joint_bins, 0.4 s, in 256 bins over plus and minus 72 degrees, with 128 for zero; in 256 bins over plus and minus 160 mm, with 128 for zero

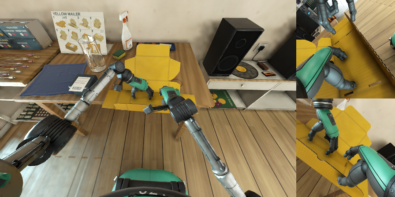R joints 10 13 -32 127 -13 -73 29, 468 -53 826, 27 4 -96, 95 12 28, 63, tips 14 10 124, 24 89 125, 6 88 125, -10 40 66, -21 39 59. L joints 48 19 -36 75 68 -81 -62, 538 63 767, 1 -1 -100, -2 100 -1, 76, tips 15 -1 124, 24 -92 125, 6 -92 125, -10 -40 66, -21 -39 59. Torso joints 219. Base. Head 3 43. Camera 144 5 1261, 61 4 -79, 5 -100 -1

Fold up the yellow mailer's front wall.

110 139 154 134 161 144 130 171 128 125 129 128 128 128 128 128 128 128 128 128 128 128 128 128 128 128 128 128 128 128 201 128 128 128 128 128 128 128 128 128 128 128 128 128 128 128 128 128 128 128 128 128
